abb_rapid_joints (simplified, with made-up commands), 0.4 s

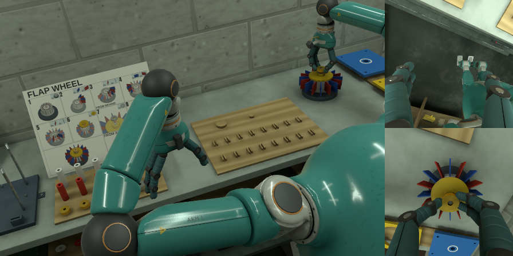R joints 114 93 -73 79 -78 100 -164, 531 -467 111, 1 0 -100, 100 -2 1, 24, tips 0 -20 144, 12 20 146, -12 23 146. L joints 149 109 -78 127 -51 111 -32, 311 319 208, 0 0 -100, 0 -100 0, 126, tips 0 75 145, 12 -74 147, -12 -74 147. Torso joints 366. Base. Camera -270 594 777, 71 -41 -57, -57 -81 -13
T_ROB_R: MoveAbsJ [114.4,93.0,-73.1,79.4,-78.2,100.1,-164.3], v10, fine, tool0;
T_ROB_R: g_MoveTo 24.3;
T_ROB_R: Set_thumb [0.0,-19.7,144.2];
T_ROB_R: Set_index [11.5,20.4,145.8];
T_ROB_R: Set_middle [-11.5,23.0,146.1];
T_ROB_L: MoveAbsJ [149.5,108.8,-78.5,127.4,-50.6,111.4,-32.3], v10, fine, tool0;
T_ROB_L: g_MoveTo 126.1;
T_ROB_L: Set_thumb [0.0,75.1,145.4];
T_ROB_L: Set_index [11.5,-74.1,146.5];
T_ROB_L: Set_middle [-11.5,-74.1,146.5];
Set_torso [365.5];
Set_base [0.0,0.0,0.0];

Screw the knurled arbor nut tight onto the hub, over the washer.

T_ROB_R: MoveAbsJ [116.1,93.1,-75.5,79.8,-77.8,99.6,-119.6], v30, fine, tool0;
T_ROB_R: g_MoveTo 9.6;
T_ROB_R: Set_thumb [0.0,-9.8,141.2];
T_ROB_R: Set_index [11.5,12.3,143.8];
T_ROB_R: Set_middle [-11.5,12.5,143.3];
T_ROB_L: MoveAbsJ [149.4,108.9,-78.5,127.6,-50.6,111.3,-32.4], v10, fine, tool0;
Set_base [0.1,0.1,0.0];
